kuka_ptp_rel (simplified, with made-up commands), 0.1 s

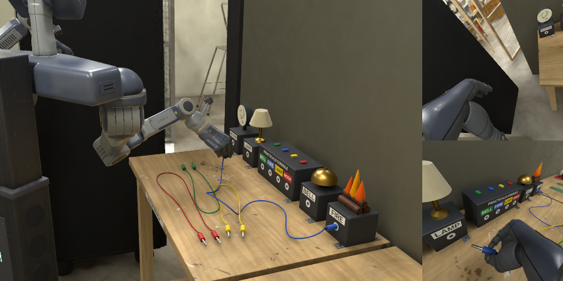R joints -46 55 63 76 -82 -73 94, 609 -240 74, 49 -5 -87, -14 -99 -2, 2, tips 15 35 125, 16 59 126, 7 45 63, -10 43 56, -22 42 51. L joints 85 97 -44 109 95 -98 28, 389 338 344, 0 0 -100, -100 0 0, 96, tips 15 12 123, 21 -106 124, 4 -106 125, -13 -107 122, -28 -104 102. Torso joints 577. Base. Camera -779 -976 676, 82 47 -33, 51 -86 2

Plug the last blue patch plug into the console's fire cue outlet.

R: PTP_REL {A1 0.20, A2 -0.18, A3 0.62, A4 1.37, A5 -1.05, A6 -1.47, A7 1.83}
R: GRIP(0.0)
R: SET_middle({middle_x 0.0, middle_y 0.0, middle_z 1.1})
R: SET_little({little_x 0.7, little_y 0.0, little_z 1.1})
